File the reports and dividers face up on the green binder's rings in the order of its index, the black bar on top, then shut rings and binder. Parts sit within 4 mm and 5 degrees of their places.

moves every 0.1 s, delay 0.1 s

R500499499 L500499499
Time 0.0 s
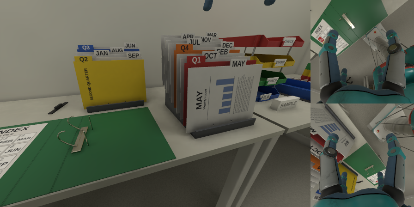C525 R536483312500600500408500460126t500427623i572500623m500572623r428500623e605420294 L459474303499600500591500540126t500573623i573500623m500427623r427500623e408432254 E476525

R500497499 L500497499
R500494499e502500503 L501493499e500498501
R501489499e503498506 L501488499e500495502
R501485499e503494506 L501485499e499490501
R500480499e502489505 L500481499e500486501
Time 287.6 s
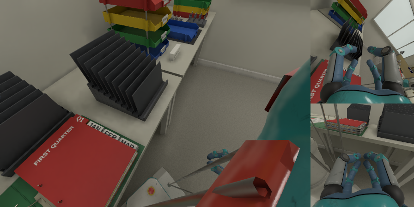C552 R547610274404513524527560576013t500487623i514500623m500513623r487500623e591536232 L423540288552519583511402516038t500526623i526500623m500474623r475500623e398524172 E460552

R500520500e495522500 L500520500e501522500
R500519500e495522499 L500519500e501522500
R500518500e496521498 L500518500e500521500
R500517499e496520497 L500517500e500520499
R500514500e496519494 L500513500e498518499
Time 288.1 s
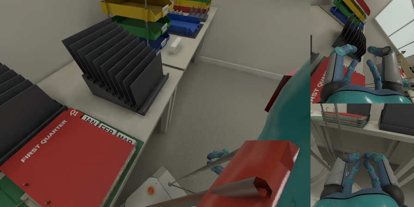C552 R547609274404513524527560576013t500487623i514500623m500513623r487500623e589536231 L423540288552519583510402516038t500526623i526500623m500474623r475500623e398524172 E460552

R500507500e496512494 L500506500e498512499
Re497504497
hold
L501500500
hold
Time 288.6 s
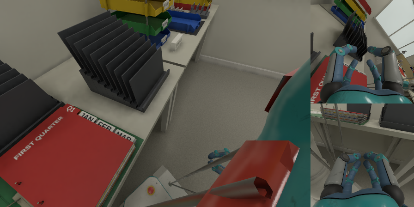C552 R547608274404513524527560576013t500487623i514500623m500513623r487500623e587536229 L423538288552519583511402516038t500526623i526500623m500474623r475500623e397524172 E460552

hold
E509500
E530498
E559497
E590495
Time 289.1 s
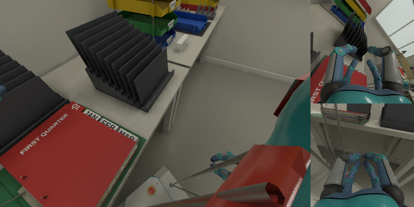C551 R551608269407513534534560573013t500487623i514500623m500513623r487500623e587536221 L429538296561519577512402515038t500526623i526500623m500474623r475500623e392524183 E466552

E619493
E641491
E655490
E659490
E654491
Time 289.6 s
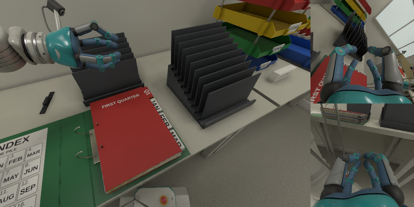C549 R563609225454513588574560531013t500487623i514500623m500513623r487500623e557537165 L491539326597519516519402503038t500526623i526500623m500474623r475500623e388525268 E508549

E641491
E620493
E592494
E558496
hold
